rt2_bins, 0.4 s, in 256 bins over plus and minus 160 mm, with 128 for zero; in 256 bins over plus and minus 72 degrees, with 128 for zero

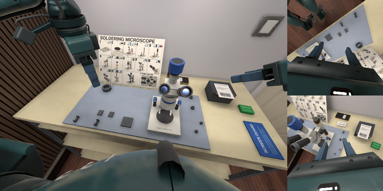R 413 -226 1156, 61 36 -71, 51 -86 0, 48. L 356 220 1145, 0 0 -100, 72 69 0, 71. Base. Head 10 46. Camera 109 14 1345, 69 12 -72, 17 -99 0

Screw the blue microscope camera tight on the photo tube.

0 128 128 128 128 128 128 144 127 132 127 128 128 129 90 128 128 128 128 128
